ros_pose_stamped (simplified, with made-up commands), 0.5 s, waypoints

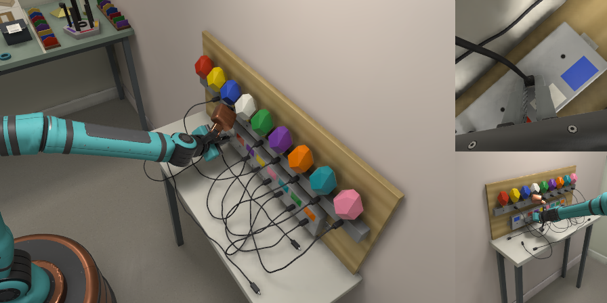R 832 246 899, 70 56 -45, -32 80 50, 11. Camera 682 -624 1761, 13 68 -72, 98 -18 0
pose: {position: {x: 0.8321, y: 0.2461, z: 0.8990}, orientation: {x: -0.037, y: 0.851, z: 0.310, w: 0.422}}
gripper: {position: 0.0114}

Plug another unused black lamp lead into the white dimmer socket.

pose: {position: {x: 0.8477, y: 0.2520, z: 0.8979}, orientation: {x: -0.032, y: 0.846, z: 0.310, w: 0.432}}
gripper: {position: 0.0004}
